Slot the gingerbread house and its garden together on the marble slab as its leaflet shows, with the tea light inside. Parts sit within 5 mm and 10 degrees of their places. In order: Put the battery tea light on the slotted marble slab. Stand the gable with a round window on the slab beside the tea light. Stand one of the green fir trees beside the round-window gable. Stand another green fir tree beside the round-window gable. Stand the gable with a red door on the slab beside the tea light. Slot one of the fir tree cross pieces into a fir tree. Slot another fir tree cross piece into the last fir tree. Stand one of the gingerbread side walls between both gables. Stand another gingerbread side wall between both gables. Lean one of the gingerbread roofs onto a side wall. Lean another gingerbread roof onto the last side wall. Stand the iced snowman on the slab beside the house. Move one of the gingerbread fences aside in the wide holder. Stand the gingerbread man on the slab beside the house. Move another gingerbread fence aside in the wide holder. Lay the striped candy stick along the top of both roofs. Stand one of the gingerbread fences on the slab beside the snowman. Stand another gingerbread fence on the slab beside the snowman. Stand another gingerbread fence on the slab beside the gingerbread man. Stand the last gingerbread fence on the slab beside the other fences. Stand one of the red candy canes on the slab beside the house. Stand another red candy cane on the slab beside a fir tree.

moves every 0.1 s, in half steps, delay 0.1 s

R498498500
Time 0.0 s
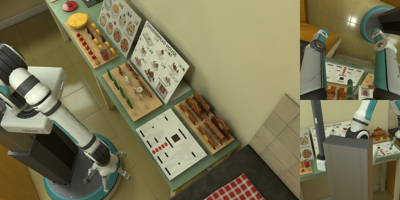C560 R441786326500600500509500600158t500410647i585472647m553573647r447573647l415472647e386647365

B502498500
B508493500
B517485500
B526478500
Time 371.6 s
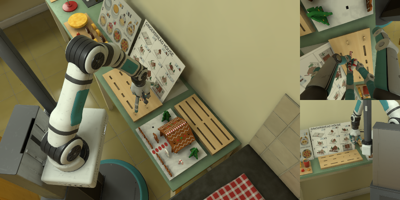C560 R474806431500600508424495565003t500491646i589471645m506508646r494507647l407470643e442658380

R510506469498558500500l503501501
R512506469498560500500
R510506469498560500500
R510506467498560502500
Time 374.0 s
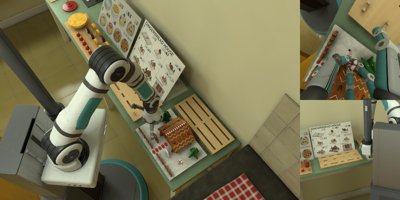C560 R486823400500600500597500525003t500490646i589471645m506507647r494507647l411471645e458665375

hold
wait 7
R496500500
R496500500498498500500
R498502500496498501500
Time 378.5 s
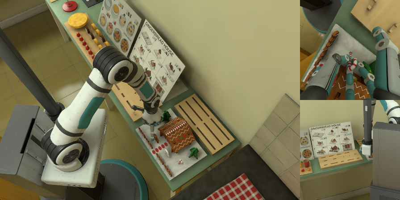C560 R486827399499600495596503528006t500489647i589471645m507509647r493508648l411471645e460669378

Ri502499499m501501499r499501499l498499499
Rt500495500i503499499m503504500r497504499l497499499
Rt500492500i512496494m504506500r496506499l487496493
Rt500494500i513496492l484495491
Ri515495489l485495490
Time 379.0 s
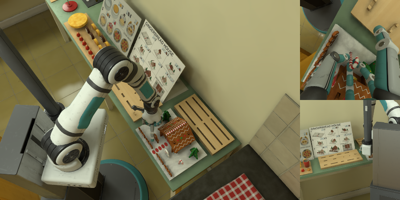C560 R486828399499600495596503528014t500484646i593469643m509512647r491511646l407470643e460669378

Ri512496491l489496491
Ri509497493l495498496
Ri506498495
Rl496499497
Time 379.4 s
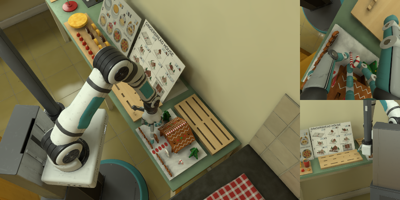C560 R486828399499600495596503528021t500481646i610464632m511515647r489515646l393465634e460669378

Rl496499496
hold
Rl497499497
R498494498
R496488498
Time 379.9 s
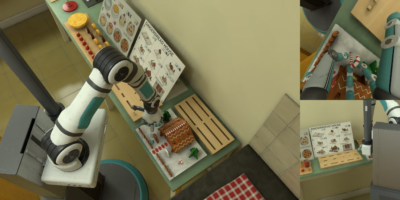C560 R486828399499600495596503528021t500481646i613463629m511515647r489515646l390464632e460669378

R496474500
R496458500
R495444505
R488436515
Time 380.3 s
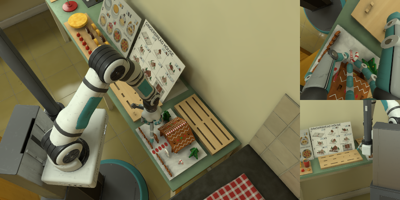C560 R486821400499600495596503528021t500481646i613463629m511515647r489515646l389464631e458666376

R478432528t500496500m502503500r498503500
R471430541t500493500m504506500r496506500
R468432548t500490500m506508500r494509500
R468438546t500490500m506509500r494509500
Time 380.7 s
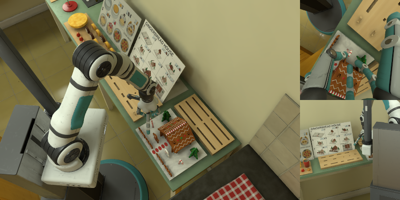C560 R481807407499600495596502528030t500476646i613463629m514518647r486518646l389464630e448656373

R476452535500500500500
R483470522
R491484509
R496492503
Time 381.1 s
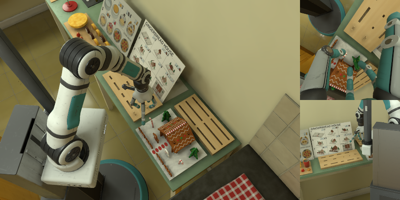C560 R477798414499600495596502528048t500468646i613463629m519526647r481526646l388464630e441652372

hold
hold
R498498498
hold
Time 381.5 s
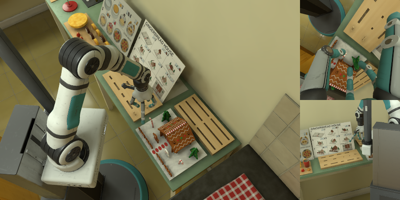C560 R477798414499600495596502528048t500468646i613463629m519526647r481526646l388464630e440651372

hold
hold
hold
hold
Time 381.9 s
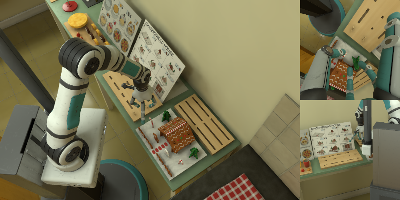C560 R477798414499600495596502528048t500468646i613463629m519526647r481526646l388464630e440651372

done
